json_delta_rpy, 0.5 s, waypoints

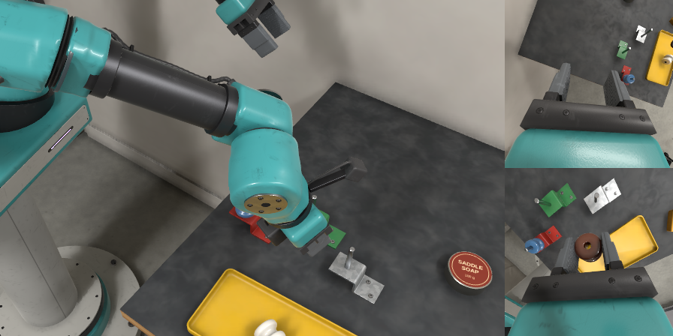R 763 -28 160, 26 34 -90, 81 -59 2, 39. L 587 269 273, 71 1 -71, 1 -100 0, 56. Camera 844 -470 773, -25 63 -73, 92 38 2

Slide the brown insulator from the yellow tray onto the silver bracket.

{"right": {"position": {"x": 63.8, "y": 49.3, "z": -43.6}, "rotation": {"roll": 28.8, "pitch": -18.5, "yaw": -5.9}, "grip": 0.00}, "left": {"position": {"x": 0.2, "y": 0.1, "z": 0.0}}}
